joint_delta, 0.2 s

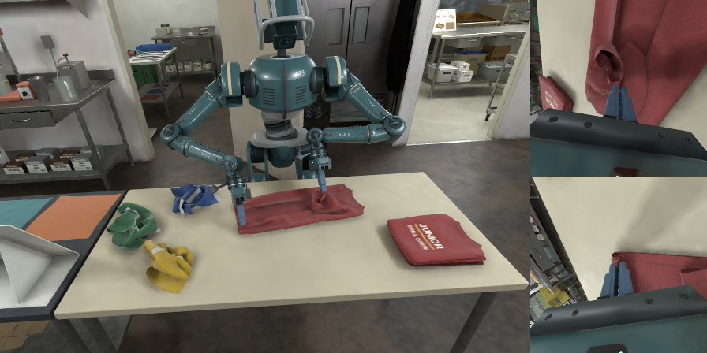R joints 44 50 -70 110 26 -60 -33, 508 -193 835, 61 10 -79, -78 -13 -62, 4. L joints 55 37 -93 130 20 -98 11, 371 120 857, 54 9 -83, -82 -14 -55, 2. Torso joints 416. Base. Camera 1312 -120 1524, -85 2 -53, 5 100 -5

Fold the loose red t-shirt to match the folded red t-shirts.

R484502499502465516516496 L477494473492448505517503 B500500500
